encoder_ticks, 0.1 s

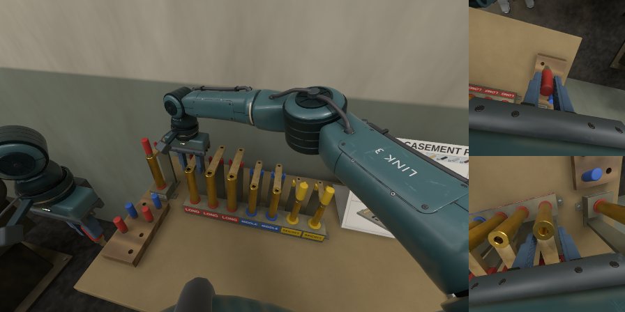R joints 94 -6 -107 46 105 -81 74, 556 42 174, -1 1 -100, 39 92 0, 38. L joints 113 62 -118 124 95 -77 37, 372 250 200, 0 -1 -100, 38 92 -1, 20. Torso joints 488. Base. Camera 113 -14 576, 76 -12 -64, -16 -99 0
3115,1977,835,2574,3246,1131,2885,38,3337,2749,705,3459,3130,1168,2466,20,488,0,0,2048

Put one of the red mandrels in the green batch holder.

3119,1978,838,2576,3247,1126,2886,38,3338,2748,706,3458,3131,1167,2467,0,488,0,0,2048
